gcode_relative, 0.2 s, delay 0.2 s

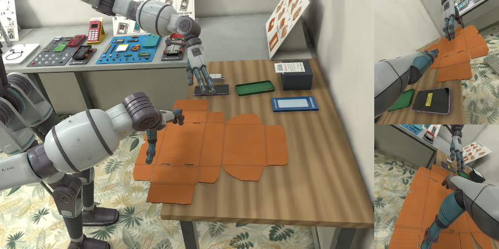R 537 -168 798, -1 0 -100, 35 94 -1, 119, tips 26 -41 136, 30 160 130, 6 160 132. L 646 175 795, 7 -19 -98, -34 92 -20, 35, tips 73 -128 92, 37 -178 119, 6 -190 126. Base. Camera 748 -985 1531, -12 77 -62, 99 6 -11

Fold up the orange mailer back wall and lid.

T1 G91 G1 X0.1 Y-0.1 Z-4.1
T1 M100 (thumb) 0.9 -0.3 -0.3
T2 G91 G1 X19.0 Y6.0 Z9.1 A-1.1 B-0.4 C-2.2 S35.9
